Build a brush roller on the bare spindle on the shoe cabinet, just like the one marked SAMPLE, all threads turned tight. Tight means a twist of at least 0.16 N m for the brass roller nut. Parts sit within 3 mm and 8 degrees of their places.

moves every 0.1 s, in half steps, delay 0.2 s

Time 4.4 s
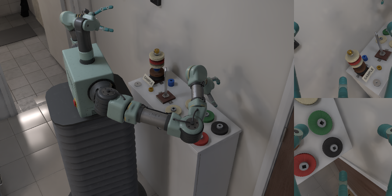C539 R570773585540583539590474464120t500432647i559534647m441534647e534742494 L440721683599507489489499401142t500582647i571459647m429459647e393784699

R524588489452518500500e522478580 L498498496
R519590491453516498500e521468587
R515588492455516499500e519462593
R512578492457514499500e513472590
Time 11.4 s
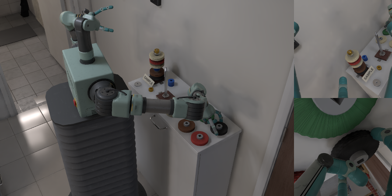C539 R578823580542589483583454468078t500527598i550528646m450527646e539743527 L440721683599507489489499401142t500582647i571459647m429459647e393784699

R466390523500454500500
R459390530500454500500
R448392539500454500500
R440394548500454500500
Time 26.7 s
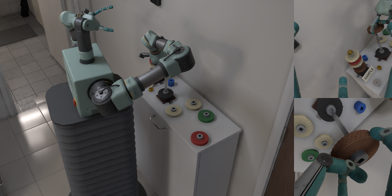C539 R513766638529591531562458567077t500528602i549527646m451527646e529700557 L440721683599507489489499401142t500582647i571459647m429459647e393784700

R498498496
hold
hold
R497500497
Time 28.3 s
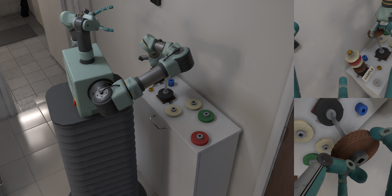C539 R512772639530591530563458565077t500528602i549527646m451527646e528704561 L440721683599507489489499401142t500582647i571459647m429459647e393784700

R500512497
R498512496
R497510497
R497510497
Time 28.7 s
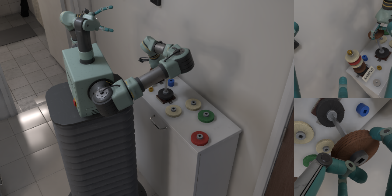C539 R512775639530591530563458565077t500528602i549527646m451527646e529705562 L440721683599507489489499401142t500582647i571459647m429459647e393784700

R497510497
R498510496
hold
hold
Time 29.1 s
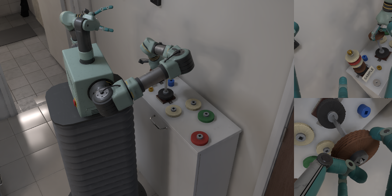C539 R512777639530591530563458565077t500528602i549527646m451527646e529707562 L440721683599507489489499401142t500582647i571459647m429459647e393784700

hold
hold
hold
R499520499
R499546499
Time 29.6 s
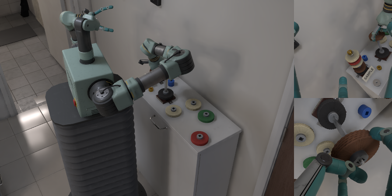C539 R512778639530591530563458565077t500528602i549527646m451527646e529707562 L440721683599507489489499401142t500582647i571459647m429459647e393784700

R499576499
R500592497e509572514
R498602496e508582515
R498604496
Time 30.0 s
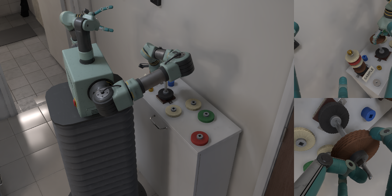C539 R512786639530591530563458565077t500528602i549527646m451527646e529711564 L440721683599507489489499401142t500582647i571459647m429459647e393784700

R498598496
R497588497
R497566497
R497544497
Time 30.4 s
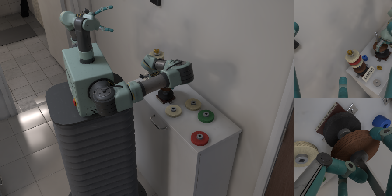C539 R512803639530591530563458565077t500528602i549527646m451527646e530724566 L440721683599507489489499401142t500582647i571459647m429459647e393784699

hold
R498508496
R500500497
hold
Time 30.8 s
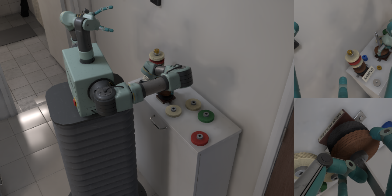C539 R512811639530591530563458565077t500528602i549527646m451527646e530731567 L440721683599507489489499401142t500582647i571459647m429459647e393784699

hold
hold
Ri511507499m489507499
Ri515508498m485509498
Ri517510497m483510497
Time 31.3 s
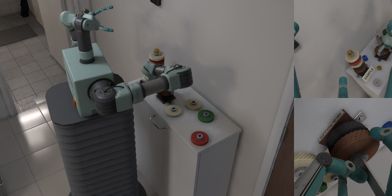C539 R512811639530591530563458565077t500528602i549527646m451527646e530731567 L440721683599507489489499401142t500582647i571459647m429459647e393784699

Ri511506498m489506498
Ri500501501m500500501
Ri494498502m505498502
Rt500500497m506497502
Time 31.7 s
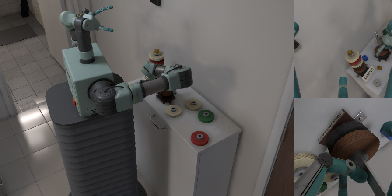C539 R512811639530591530563458565102t500528602i565536644m435537644e530731567 L440721683599507489489499401142t500582647i571459647m429459647e393784699

Rt500499496
Ri498499501
hold
hold
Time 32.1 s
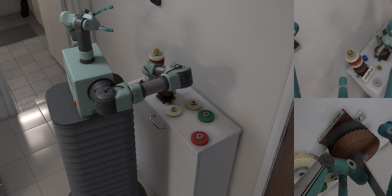C539 R512811639530591530563458565093t500527598i559534646m441534646e530731567 L440721683599507489489499401142t500582647i571459647m429459647e393784699

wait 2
R490472491500502500500t500477531i474486500m526485500
R482442484500506500500t500438548
R475408477500508500500t500445541i478488499
R473388476500510500500t500459519i487493498m512494499e499420489
R476374479500510500500t500482504i496498499m504498500e495412487
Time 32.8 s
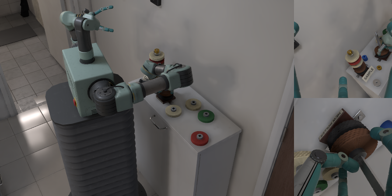C539 R511808639530591530564458564055t500507627i544525648m457525647e530729567 L440721683599507489489499401142t500582647i571459647m429459647e393784699

R481368485500510500500i499499500e491410486
R491366498500510500500e485410489
R503368511500510500500t500498500e480418495
R523376529500510500500
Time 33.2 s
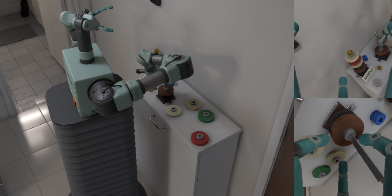C539 R507791636531591529567458561057t500465647i532519646m468519646e529714565 L440721683599507489489499401142t500582647i571459647m429459647e393784700

R540386545500508500500
R557406562500506500500
R570428574500504500500
R576460585500504500500
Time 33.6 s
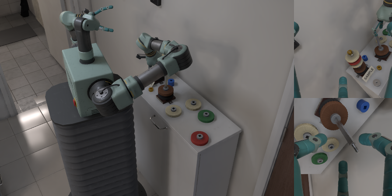C539 R510768639533591527571458556060t500462647i533519646m468519647e526701564 L440721683599507489489499401142t500582647i571459647m429459647e393784699

R577494591501504499500
R564536587501504499500
R549572577
R530602562
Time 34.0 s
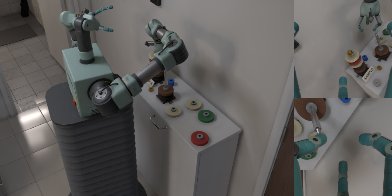C539 R522760653533591525573458555060t500462647i533519646m468519647e522699571 L440721683599507489489499401142t500582647i571459647m429459647e393784699

R517616547e489598554
R503626535
R494628527
R490626520
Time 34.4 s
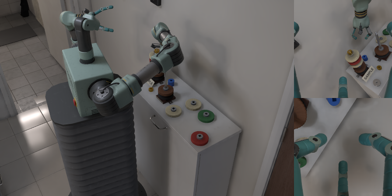C539 R529771664534591525573458554060t500462647i533519646m468519647e519711581 L440721683599507489489499401142t500582647i571459647m429459647e393784700

R485618516
R485600511
R486578506
R492546503
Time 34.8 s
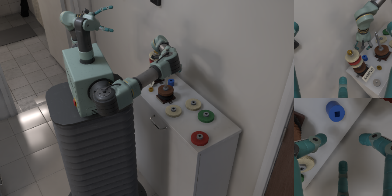C539 R528795670534591525573458554060t500462647i533519646m468519647e517726586 L440721683599507489489499401142t500582647i571459647m429459647e393784700

R496522499
hold
hold
R498498496500502500500
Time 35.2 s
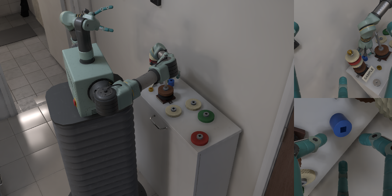C539 R527806671534591525573458554060t500462647i533519646m468519647e515733589 L440721683599507489489499401142t500582647i571459647m429459647e393784700

hold
hold
Rt500515500
hold
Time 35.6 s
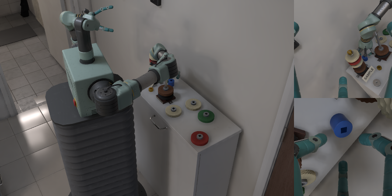C539 R527806671534591525573458553060t500462647i533519646m468519647e515733589 L440721683599507489489499401142t500582647i571459647m429459647e393784700

Rt500514500
hold
Rt500503500
hold
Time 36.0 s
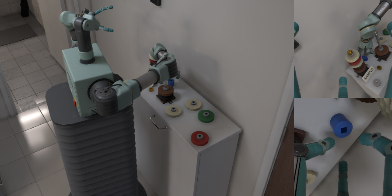C539 R526806671534591525573458553050t500477647i533519646m468519647e515733589 L440721683599507489489499401142t500582647i571459647m429459647e393784700

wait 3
R494514500
R487534505
R482556508
R482562508
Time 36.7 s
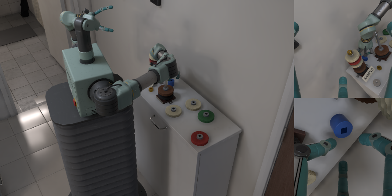C539 R526807671534591525573458553048t500479647i533519646m468519647e515734589 L440721683599507489489499401142t500582647i571459647m429459647e393784700

R486556506
R492542503e482544508
R496524499
hold
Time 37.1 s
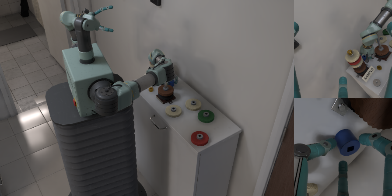C539 R524817673534591525573458553048t500479647i533519646m468519647e511741591 L440721683599507489489499401142t500582647i571459647m429459647e393784700

hold
hold
hold
Ri492495500m509495500
Ri490494500m510494500
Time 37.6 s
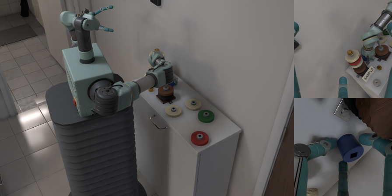C539 R524820673534591525573458553048t500479647i533519646m468519647e511744592 L440721683599507489489499401142t500582647i571459647m429459647e393784699

Ri490494500m510494500
hold
Ri490496499m509495499
Ri488495498m513495497
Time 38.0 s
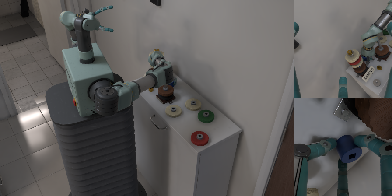C539 R524820673534591525573458553037t500479647i526514647m474514647e511744592 L440721683599507489489499401142t500582647i571459647m429459647e393784699

Ri486496497m514495496
Ri484496496m517496495
Ri481497494m519496493
Ri480498493m520498493
hold
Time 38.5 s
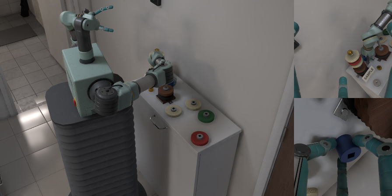C539 R524819673534591525573457553035t500479647i525513648m475512648e511744592 L440721683599507489489499401142t500582647i571459647m429459647e393784699

hold
R500468492500502500500
R499436486500506500500
R500394479500508500500
R497372473500512500500
R495360466500514500500
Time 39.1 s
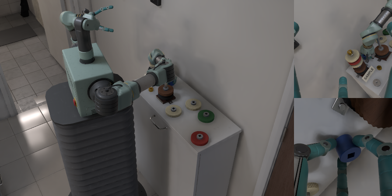C539 R524814672535591524574458552035t500479647i525513648m475512648e512741591 L440721683599507489489499401142t500582647i571459647m429459647e393784699

R493356464500516500500
R489358458500516500500e510402477
R486360453500520500500e506404473
R476368440499524501500
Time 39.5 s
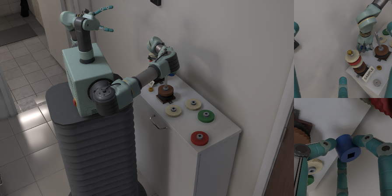C539 R523795668536590522577457547035t500479647i525513648m475512648e516724587 L440721683599507489489499401142t500582647i571459647m429459647e393784700

R468378431500528500500
R461398424499534501500
R459420423500540500500
R464448432499546501500
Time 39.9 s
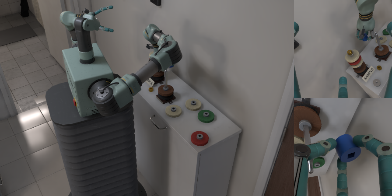C539 R520773659539591518583458537035t500479647i525513648m475512648e517708582 L440721683599507489489499401142t500582647i571459647m429459647e393784700

R473472446500548500500
R482490460499546501500
R490500472499540499500
R495502482499528499500
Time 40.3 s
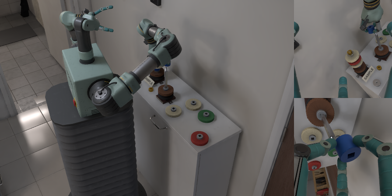C539 R515762648541591508589458516035t500479647i525513648m475512648e516697578 L440721683599507489489499401142t500582647i571459647m429459647e393784700

hold
hold
hold
R498498496
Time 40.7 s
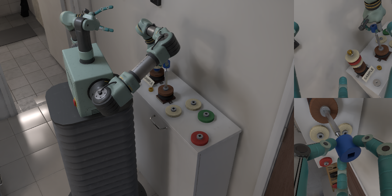C539 R514763645543590500590457499035t500479647i525513648m475512648e514696580 L440721683599507489489499401142t500582647i571459647m429459647e393784700

hold
R497500497
R497504497
R498508496501498501500
R498510496
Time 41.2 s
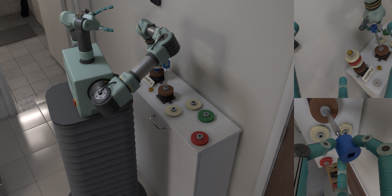C539 R514763644543590499590457499035t500479647i525513648m475512648e514697580 L440721683599507489489499401142t500582647i571459647m429459647e393784700

R498510496e507520504
R500510497500500500500
R498512496
R498512496
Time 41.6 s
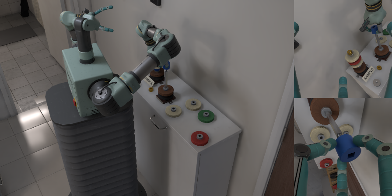C539 R513765644542591500591458499035t500479647i525513648m475512648e515698580 L440721683599507489489499401142t500582647i571459647m429459647e393784700

R497512497
R497512497
R498512496
R498512496
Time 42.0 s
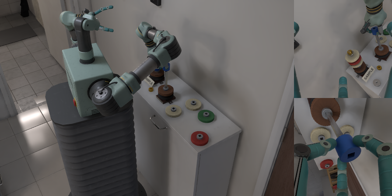C539 R513767644542591500591458499035t500479647i525513648m475512648e515700580 L440721683599507489489499401142t500582647i571459647m429459647e393784700

R500510497
R500510497
R497512497
R497512497
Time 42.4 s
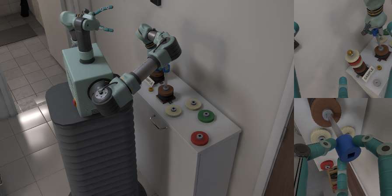C539 R514770644542591500591458499035t500479647i525513648m475512648e516702581 L440721683599507489489499401142t500582647i571459647m429459647e393784700

R497512497
R500510497
R498508496
R498504496
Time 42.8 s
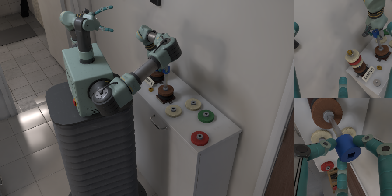C539 R513772644542591500591458499035t500479647i525513648m475512648e516703581 L440721683599507489489499401142t500582647i571459647m429459647e393784700

hold
hold
hold
R498524496
R500550497
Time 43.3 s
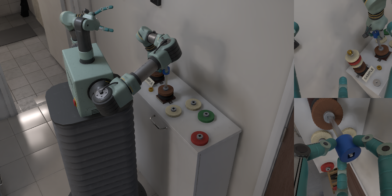C539 R513773644542591500591458499035t500479647i525513648m475512648e516704581 L440721683599507489489499401142t500582647i571459647m429459647e393784700

R498582496
R500598497
R498602496
R497596497e505574513
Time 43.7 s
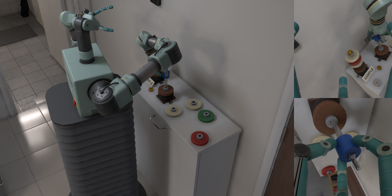C539 R513782644542591500591458499035t500479647i525513648m476512648e517709582 L440721683599507489489499401142t500582647i571459647m429459647e393784700

R497572497e503560508
R498550496e500546508
R498524496
hold
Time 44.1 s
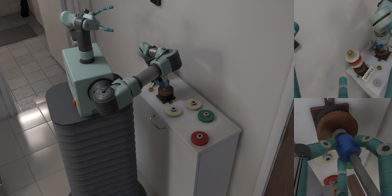C539 R513796644542591500591458499035t500479647i525513648m475512648e518720584 L440721683599507489489499401142t500582647i571459647m429459647e393784700

hold
hold
hold
Ri511506500m489506500
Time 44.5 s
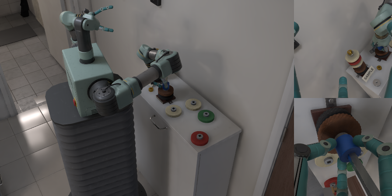C539 R513800644542591500591458499035t500479647i525513648m476512648e518723585 L440721683599507489489499401142t500582647i571459647m429459647e393784699

Rm490506500
Ri510506500m490505499
Ri507504499m492504499
Ri500501499m499502499
Ri498500499m501501500
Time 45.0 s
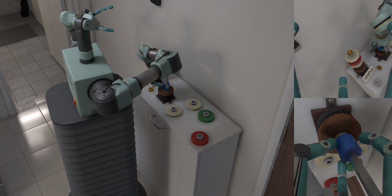C539 R513800644542591500591458499049t500479647i535518648m467517647e518723585 L440721683599507489489499401142t500582647i571459647m429459647e393784699

Ri497499499
Rm502500500
hold
Ri499500500
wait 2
R487488488500488500500t500483500
R476480479500476500500t500475500i507505500m493504500
R469472466500464500500t500470500i515509500m486508500
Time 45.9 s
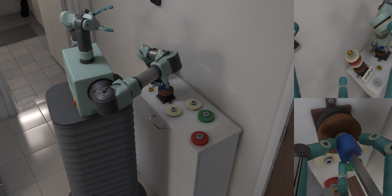C539 R513800644542591500591458499048t500479647i533518647m467519647e518723585 L440721683599507489489499401142t500582647i571459647m429459647e393784699

R467472456501460499500t500472500i521512500m479512500
R473474446501458499500t500476500i521512500m479512500
R481480434500456500500t500484499
R497490417500458500500
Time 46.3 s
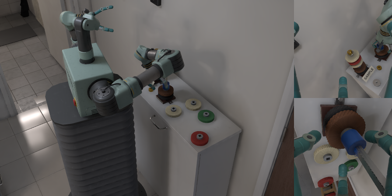C539 R510797641542591505590458512080t500452647i541524647m459523647e521719581 L440721683599507489489499401142t500582647i571459647m429459647e393784699

R511502402500458500500e552498407
R527516390500460500500e558506385
R541524389500460500500
R550530397500460500500
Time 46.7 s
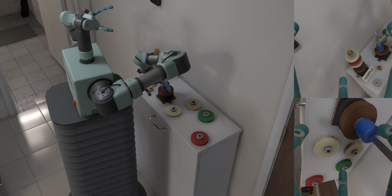C539 R508795629540590517583457536119t500432646i559534647m441534647e527715569 L440721683599507489489499401142t500582647i571459647m429459647e393784699

R552530415500460500500
R548528438500464500500
R539522460500470500500
R523514478
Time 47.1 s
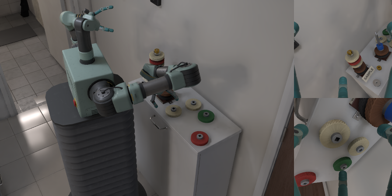C539 R515799614535590525574457552120t500432646i559534647m441534647e536716548 L440721683599507489489499401142t500582647i571459647m429459647e393784700

hold
R501500496500498500500
hold
hold
